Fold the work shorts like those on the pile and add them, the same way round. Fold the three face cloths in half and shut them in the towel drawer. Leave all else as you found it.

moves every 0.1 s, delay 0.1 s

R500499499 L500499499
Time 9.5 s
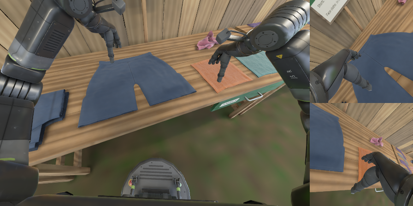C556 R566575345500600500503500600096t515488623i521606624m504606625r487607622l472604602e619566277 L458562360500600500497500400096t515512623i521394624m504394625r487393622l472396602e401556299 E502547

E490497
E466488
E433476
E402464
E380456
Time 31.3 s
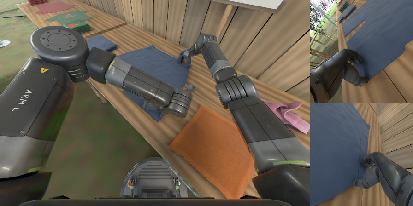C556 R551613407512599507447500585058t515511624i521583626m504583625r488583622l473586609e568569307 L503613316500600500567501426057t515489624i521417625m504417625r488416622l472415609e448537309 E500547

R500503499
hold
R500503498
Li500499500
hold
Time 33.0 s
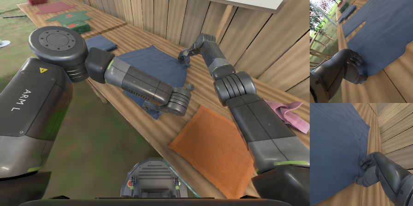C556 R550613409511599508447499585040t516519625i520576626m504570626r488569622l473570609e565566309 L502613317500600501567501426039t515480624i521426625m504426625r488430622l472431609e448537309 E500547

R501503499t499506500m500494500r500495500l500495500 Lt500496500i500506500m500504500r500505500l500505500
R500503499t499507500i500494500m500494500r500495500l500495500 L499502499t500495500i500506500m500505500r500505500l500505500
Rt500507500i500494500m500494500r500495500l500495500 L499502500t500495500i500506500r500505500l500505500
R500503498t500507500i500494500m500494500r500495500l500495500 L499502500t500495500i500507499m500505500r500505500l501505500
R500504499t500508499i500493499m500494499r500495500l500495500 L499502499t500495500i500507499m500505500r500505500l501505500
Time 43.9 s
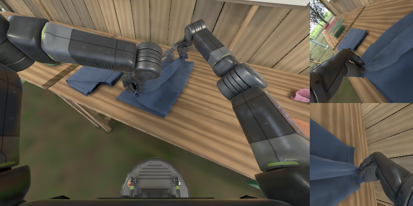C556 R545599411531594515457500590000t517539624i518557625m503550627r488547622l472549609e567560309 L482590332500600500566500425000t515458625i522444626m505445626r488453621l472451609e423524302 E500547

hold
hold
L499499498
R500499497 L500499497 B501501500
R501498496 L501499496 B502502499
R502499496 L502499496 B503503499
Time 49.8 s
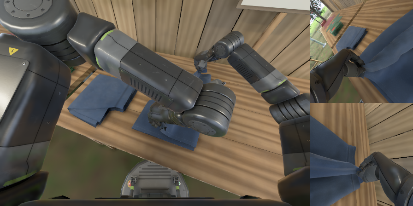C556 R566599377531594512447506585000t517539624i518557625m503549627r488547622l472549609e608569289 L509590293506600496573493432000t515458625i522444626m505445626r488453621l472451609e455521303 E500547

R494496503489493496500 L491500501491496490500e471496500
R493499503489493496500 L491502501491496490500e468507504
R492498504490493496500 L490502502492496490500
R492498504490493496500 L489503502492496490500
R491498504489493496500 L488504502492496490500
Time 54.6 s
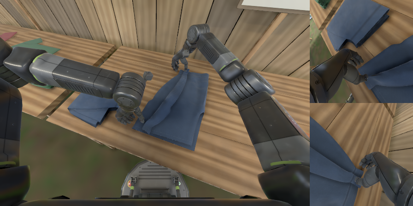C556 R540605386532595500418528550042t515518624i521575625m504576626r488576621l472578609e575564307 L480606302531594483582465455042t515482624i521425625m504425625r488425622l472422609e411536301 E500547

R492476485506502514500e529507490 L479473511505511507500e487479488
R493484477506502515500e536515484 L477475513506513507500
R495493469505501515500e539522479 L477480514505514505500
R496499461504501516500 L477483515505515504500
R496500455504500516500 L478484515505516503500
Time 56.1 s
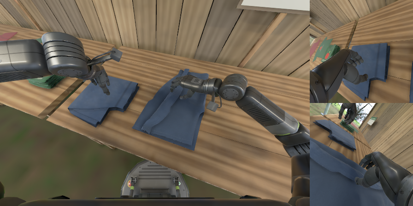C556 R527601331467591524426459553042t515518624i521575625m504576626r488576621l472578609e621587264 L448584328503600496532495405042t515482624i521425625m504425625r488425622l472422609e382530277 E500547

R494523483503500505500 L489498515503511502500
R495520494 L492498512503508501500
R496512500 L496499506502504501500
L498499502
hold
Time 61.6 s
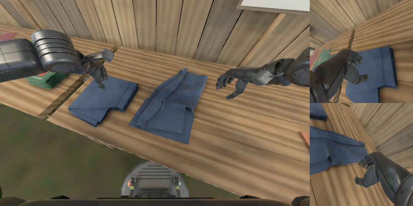C556 R573583321499600500470499595042t515519624i521575625m504576626r488576621l472578609e635565249 L444583335500600500518500402042t515482624i521425625m504425625r488425622l472422609e378533272 E500547

hold
hold
hold
R499499499t504502501i500504500
Rt529516498i501520499m500512502r499505501l500501500
Rt549537486i503541493m500534501r498520501l497509499
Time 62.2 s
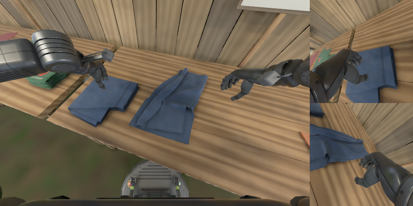C556 R577583320499600500473500596042t516519624i521576625m504576626r488576621l472578609e636562245 L444583335500600500518500402042t515482624i521425625m504425625r488425622l472422609e378533272 E500547

Rt548557468i505556478m500558491r497541496l493524494
Rt520564456i504546475m500559479r496556482l490534485
Rt492553461i502524483m500542477r497542481l491533480
Rt487529478i501508493r498522485l495518486
Rt494509493i499498502m500505495l499507494
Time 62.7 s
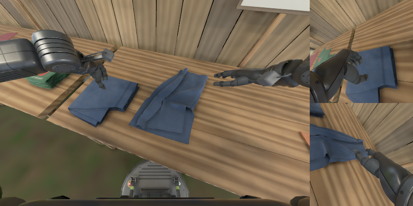C556 R576583320499600500473500596036t568591583i526639602m504645610r483634609l462612596e636562245 L444583335500600500518500402042t515482624i521425625m504425625r488425622l472422609e378533272 E500547

Rt498493507i494477518m500479514r500493505l500499501
Rt493478513i490445527m500431519r502457517l502482511
Rt481465512i493422520m501402487r506414499l510440509
Rt469456500i497432506m502419458r507414462l515424481
Rt471463495m502461456r504448447l512444460
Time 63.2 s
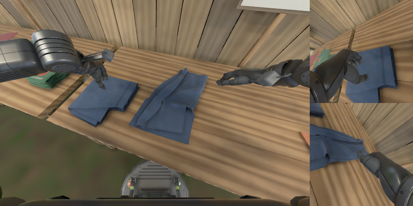C556 R576583320499600500473500596000t552582588i517589628m504582623r486593620l465595602e636562245 L444583335500600500518500402042t515482624i521425625m504425625r488425622l472422609e378533272 E500547

Rt481478493m501491478r502485462l508478465
Rl504497485
Rt497498497i500497499m500500495l501500494
R498499505500501500500t498498499m500500495r500500499l501500495 L499499500
R495499515500504500500t498498499i500501500 L497498501
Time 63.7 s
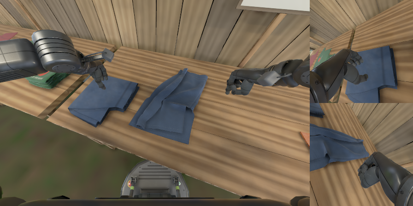C556 R576583320499600500473500596000t523547582i517549625m506543578r490540567l478538563e636562245 L444583335500600500518500402042t515482624i521425625m504425625r488425622l472422609e378533272 E500547

R491501527500506500500i500499500l500500499 L494497504
R488502537500508500500t499499499i500499500 L491496506
R487504543500510500500 L490495506
R486505544500511499500i500499500 L490495506
R486507543500511499500 L490495505
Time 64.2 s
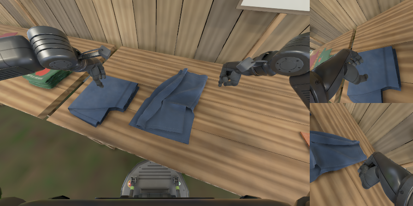C556 R572584334499600500483500599000t521544580i517548625m506543574r490540566l478538560e628572263 L441582337500600500518500402042t515482624i521425625m504425625r488425622l472422609e377533271 E500547

R486508543501511499500 L490494505
R487510543501511499500 L490494505
R487511543501511500500e473503531 L491495506
R488513542501509500500 L491495506
R489514542501506500500 L490495506
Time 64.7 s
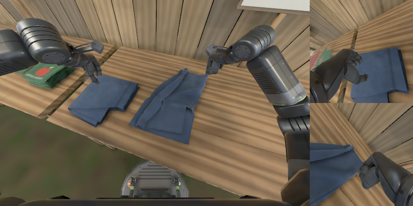C556 R565589356500600499502501600000t521544580i517547624m506543574r490540566l478539560e614577281 L436580340500600500518500402042t515482624i521425625m504425625r488425622l472422609e376534269 E500547

R489517541501503500500 L491494505
R490519540 L491495506
R491523534 L492495505
R491527527 L492495505
R492527518 L493496504
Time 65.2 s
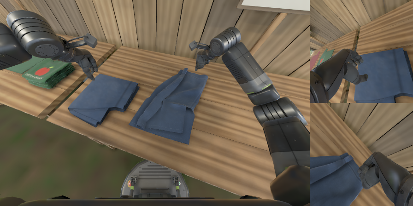C556 R560598376500600499508501600000t521544580i517547624m506543574r490540566l478539560e601578292 L432578343500600500518500402042t515482624i521425625m504425625r488425622l472422609e375534267 E500547

R494524509 L495496503500500500500
R497517503 L497497501
R499508500 L499498500
L500499499500500500500
R501499499500501500500 L500499499
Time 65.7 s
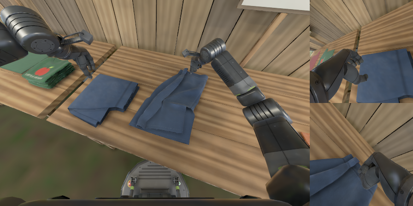C556 R557608381500600500507500600000t521544580i517547624m506543574r490540566l478539560e597582293 L429577345500600500518500402042t515482624i521425625m504425625r488425622l472422609e375534267 E500547

hold
hold
hold
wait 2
R501498499 L501498499e501496500
hold
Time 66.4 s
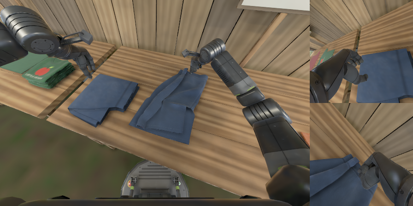C556 R557608381500600500508500600000t521544580i517547624m506543574r490540566l478539560e597582293 L429577345500600500518500402042t515482624i521425625m504425625r488425622l472422609e375534267 E500547

hold
hold
R494499501
R487500503 L501499499
R478500505
R474500505
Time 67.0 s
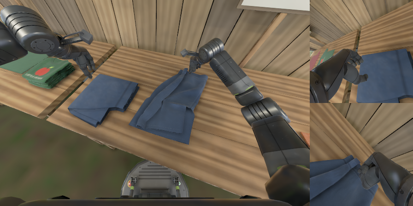C556 R555608382500600500508500600000t521544580i517547624m506543574r490540566l478539560e595582294 L429577345500600500518500402042t515482624i521425625m504425625r488425622l472422609e375533267 E500547

R472500504501499499500
R472500500
R474501492e490501505
R477501484
R481501479
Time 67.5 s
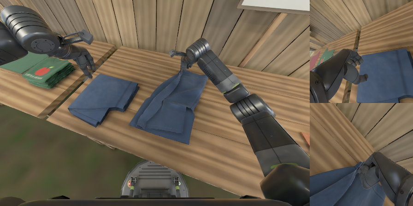C556 R541608383501600500507500600000t521544580i517547624m506543574r490540566l478539560e587582298 L430577345500600500518500402042t515482624i521425625m504425625r488425622l472422609e375533267 E500547

R482500477
R482501477
R480501478
R479501478
R479500479
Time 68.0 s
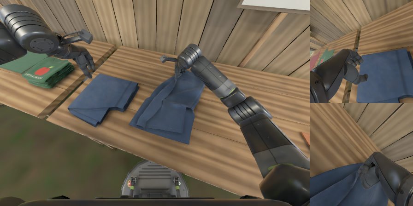C556 R532609372501600501507499600000t521544580i517547624m506543574r490540566l478539560e586585297 L430576345500600500518500402042t515482624i521425625m504425625r488425622l472422609e375533267 E500547

R479500479
R480500479
R480500479
R480500479
R481499481
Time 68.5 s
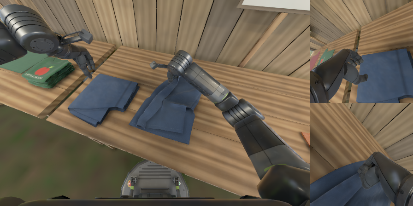C556 R521610362500600500508500600000t521544580i517547624m506543574r490540566l478539560e582589297 L430576345500600500518500402042t515482624i521425625m504425625r488425622l472422609e375533267 E500547

R483499483
R486499486e493500502
R490500489
R495499494
hold
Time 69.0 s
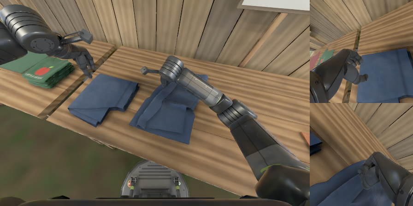C556 R513610355501600500508500600000t521544580i517547624m506543574r490540566l478539560e578590297 L430577345500600500518500402042t515482624i521425625m504425625r488425622l472422609e375533267 E500547

hold
hold
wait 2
R502488500500499501500
R503476501500497501500
R507463501500494500500
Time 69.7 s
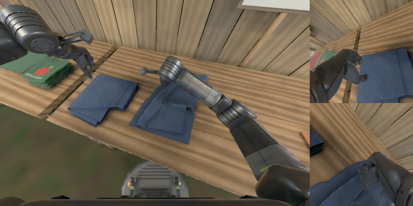C556 R512609354500600500507500600000t521544580i517547624m506543574r490540566l478539560e578590298 L430577345500600500518500402042t515482624i521425625m504425625r488425622l472422609e375533267 E500547

R513460499500491500500
R524462496500488500500
R535469493500487500500
R541475490500488501500
R544480488500488501500
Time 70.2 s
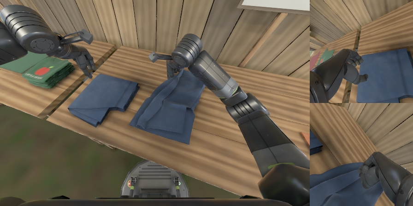C556 R521592354500600500491500600000t521544580i517547624m506543574r490540566l478539560e586582299 L430577345500600500518500402042t515482624i521425625m504425625r488425622l472422609e375533267 E500547

R545485486499488500500e541493479
R545489485499487500500
R545492483500486500500
R546496482500485500500
R546497481500485500500
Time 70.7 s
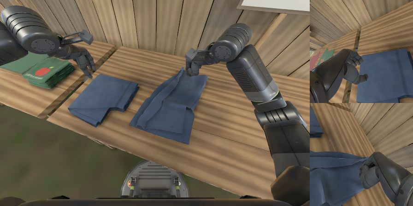C556 R543585347500600500470500595000t521544580i517547624m506543574r490540566l478539560e606580288 L430577345500600500518500402042t515482624i521425625m504425625r488425622l472422609e375534267 E500547

R544497480500486500500
R541497480500487500500
R536498481499488500500
R529499485499490500500
R521499489500493500500
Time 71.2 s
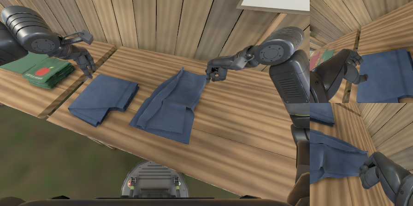C556 R565584338500600500446500584000t521544580i517547624m506543574r490540566l478539560e624577268 L429577345500600500518500402042t515482624i521425625m504425625r488425622l472422609e375534267 E500547

R512499493500496500500
hold
hold
hold
R500499499
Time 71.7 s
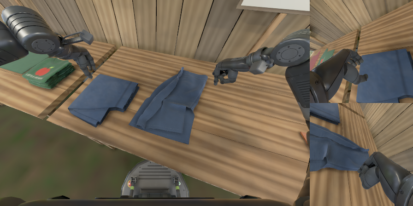C556 R569584335499600500442500582000t521544580i517547624m506543574r490540566l478539560e626576265 L429577345500600500518500402042t515482624i521425625m504425625r488425622l472422609e375534267 E500547

hold
Rt500500508i499510503m500500504r500500501
Rt498492529i498527505m499503521r500499513l501498505
Rt496468543i501545503m498525543r499507537l501501526
Rt495450534i503545498m498549544r497544553l497525546
Rt496452515i504531496m499557528r498561541l493560538
Rt498472501i504517496m500540509r499552517l493558518
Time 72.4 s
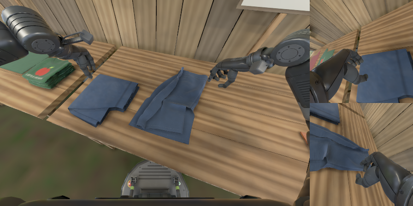C556 R569584335499600500442500582044t517518623i517589628m504565617r489548605l478539588e626576265 L430577345500600500518500402042t515482624i521425625m504425625r488425622l472422609e375533267 E500547

Rt499488498m500520501r500524501l498539498
Rt500496499r500513498l500517494
hold
R499499500t500503501i500497501m500498500r500499499l501499500
R496499503500499500500t500509501i500492501m500492499r500489500l501493503
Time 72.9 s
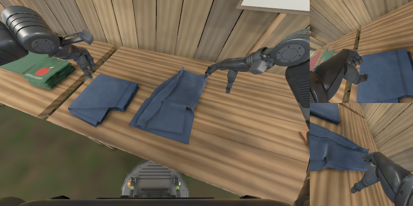C556 R569584335499600500442500582096t515488623i521606624m504606626r488605622l472602603e626576265 L429577345500600500518500402042t515482624i521425625m504425625r488425622l472422609e375533267 E500547

R491500507500498500500t500511501i500489501m500488499r500488500l500489505
R486500511500497500500t500512500i500488500m500489500r500488500l500488503
R483500514500496500500t500511500i500489500m500488500r500489500l499487501
R481501515500496500500t500512500i500489500m500488500r500488500l500488500
R481502516501496499500t500513500i500489500m500488500r500488500l500496500
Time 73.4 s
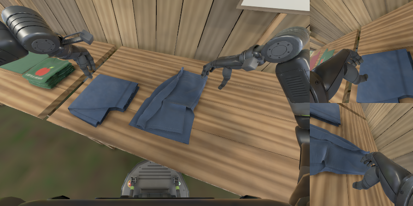C556 R564585340499600500439500579073t515503624i521590626m504592625r488588622l473584609e622578271 L429577345500600500518500402042t515482624i521425625m504425625r488425622l472422609e375533267 E500547

R481502515501496500500t500511500i500489500m500488500r500494500l500497500
R482503515500495500500t500499500i500500499m500499500l500502500
R482504515500495500500t501510499i500495500m500497500r500497500l500498500
R482505516501495500500t500501500i500497500m500498500l500498500
R482505516501495500500t500504500m500495500r500497500
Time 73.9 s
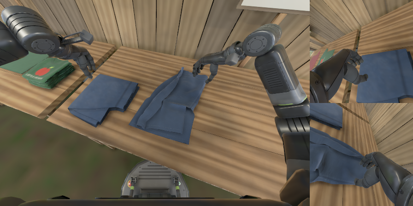C556 R554587349500600499432500574047t515517624i521578625m504579625r488577622l472579609e612580282 L430577345500600500518500402042t515482624i521425625m504425625r488425622l472422609e375533267 E500547

R483505515501496500500t500503500i500498500m500499500
R483506515500496500500t501518496i500491498m500496499
R483507515500495500500t500501500i500499500m500498500
R483508515500495500500
R484509515501496500500
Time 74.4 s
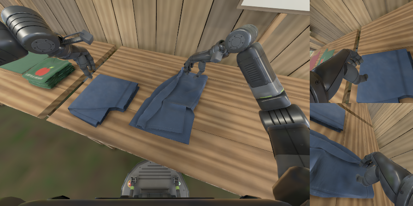C556 R546590356500600500427500569029t516528623i521570624m504574625r488575622l472577609e605580288 L430577345500600500518500402042t515482624i521425625m504425625r488425622l472422609e375533267 E500547

R485509515501496500500
R486511514501496500500
R486513514500497500500
R487515512500497500500
R490518509
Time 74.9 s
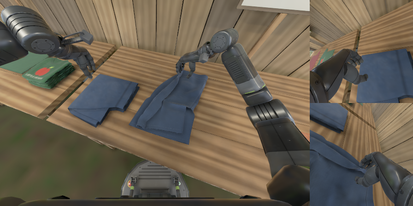C556 R539596364500600500423500563039t515520624i521574625m504574625r488575622l472577609e598582293 L430577345500600500518500402042t515482624i521425625m504425625r488425622l472422609e375533267 E500547

R494521506501498500500
R497521503
R499519501
R500516499
R501512499
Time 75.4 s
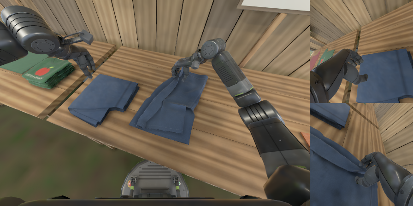C556 R535606367501600500421500561039t515520624i521574625m504574625r488575622l472577609e594585293 L430577345500600500518500402042t515482624i521425625m504425625r488425622l472422609e375533267 E500547

R501506499
hold
hold
R500499499t500502500i500497500m500497500r500497500l500497500
R499500500500499501500t500505500i500495500m500495500r500495500l500495500
R499500501i500495500m500495500r500495500l500495500
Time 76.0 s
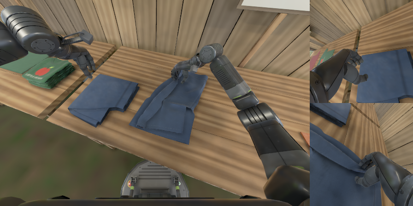C556 R535610367500600500421500561035t515522624i521572625m504572625r488572622l472574609e594587292 L430577345500600500518500402042t515482624i521425625m504425625r488425622l472422609e375533267 E500547

R499500501t500504500i500495500m500495500r500495500l500495500
R499500501t500504500i500495500m500495500r500495500l500495500
R498500501t500504500i500495500m500495500r500495500l500495500
R498500501t500504500i500495500m500495500r500495500l500495500
R499500501t500504500i500495500m500495500r500495500l500495500
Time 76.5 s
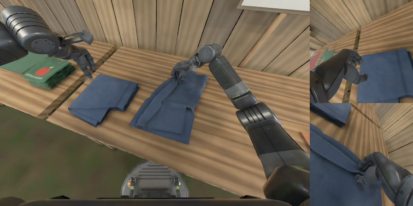C556 R534610368500600500420500560023t515527624i521565625m504565625r488565622l472567609e593587292 L430577345500600500518500402042t515482624i521425625m504425625r488425622l472422609e375533267 E500547

Rt500504500i500495500m500495500r500495500l500495500
R500499500t499505500i500494500m500495500r500494500l500495500
Rt499505500i500494500m500495500r500494500l500495500
Rt500505500i500494500m500495500r500494500l501494500
Rt500505500i500494500m500495500r500494500l501494500
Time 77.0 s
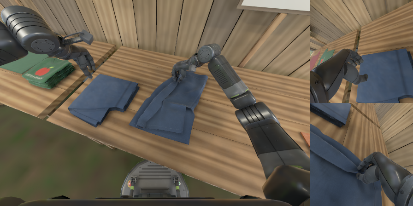C556 R534610368500600500420500560008t515534625i521557626m504557625r488557622l472559609e592587293 L430577345500600500518500402042t515482624i521425625m504425625r488425622l472422609e375533267 E500547

Rt500505500i500494500m500495500r500494500l500494500
Rt500505500i500493499m500495500r500494500l500495500
Rt500506500m500495500r500494499l500495500
Rt500508499i500494498m500494499
Rt501512496i499493497m500497498
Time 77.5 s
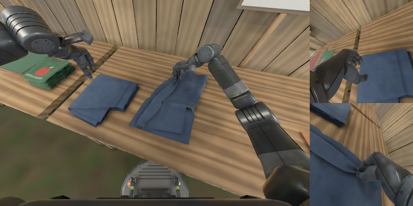C556 R534610368500600500420500560000t515536626i522550626m504550626r488547622l472550609e593587293 L430577345500600500518500402042t515482624i521425625m504425625r488425622l472422609e375533267 E500547

Rt503529489i498485494m501493496
Rt505542478i497478489m501489493
Rt506546475i497476488m501488494
Rm501488493
hold
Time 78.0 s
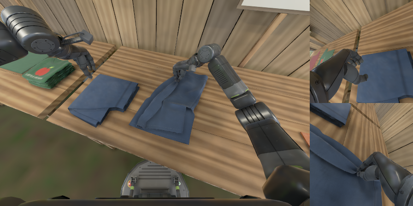C556 R534610368500600500420500560000t514539625i521549625m503549625r488547621l472549609e593587293 L430577345500600500518500402042t515482624i521425625m504425625r488425622l472422609e375533267 E500547

hold
R499496500499501499500
R497491501498502498500
R494487502497502496500
R492485502496502495500
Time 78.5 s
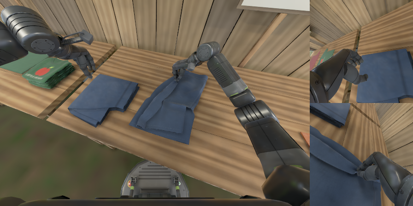C556 R533609369502600498421502562000t514540625i521549625m505550625r488547621l472549609e591586294 L430577345500600500518500402042t515482624i521425625m504425625r488425622l472422609e375533267 E500547

R491486503496503495500t507542476
R492487503496503495500
R492488503496502495500
R492488503496501495500
R492489503496501495500
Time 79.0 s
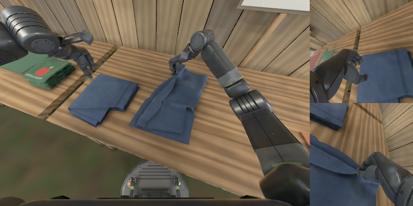C556 R529603370510599491424514564000t514540625i521550625m505550625r488547621l472549609e585579300 L430577345500600500518500402042t515482624i521425625m504425625r488425622l472422609e375533267 E500547

R493490503496501495500
R493492503496501495500
R493493503497501496500
R495494502498501497500
R496496501498501498500
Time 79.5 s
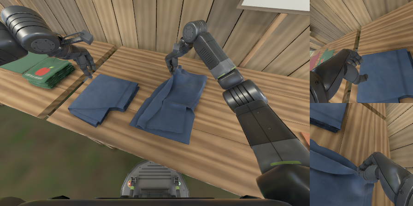C556 R525599372518597484427524564000t514540625i521550625m505550625r488547621l472549609e577572305 L430577345500600500518500402042t515482624i521425625m504425625r488425622l472422609e375533267 E500547

R498498500
hold
hold
hold
R501500500500500499500 L510500497500502500500t500503500i500497500m500497500r500497500l500497500
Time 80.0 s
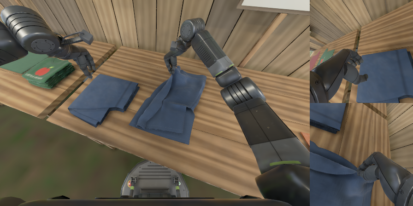C556 R524598372519597482428526564000t514540625i521550625m505550626r488547621l472549609e574570306 L430577345500600500518500402042t515482624i521425625m504425625r488425622l472422609e375533267 E500547

R500501500 L519501495500505500500t500509500i500491500m500491500r500491500l500491500
R499502500499500498500 L530502492500507500500t500514500i500486500m500486500r500486500l501490500
R499504500498500498500 L535503491500509500500t500517500i500483500m500483500r500483500l501488498
R499504501498500497500 L538504490500510500500t500518500i500483500m500482500r500482500l501489496
R499504501 L538505490500510500500t500517498i500484499m500483500r500484500l500488495e513494516
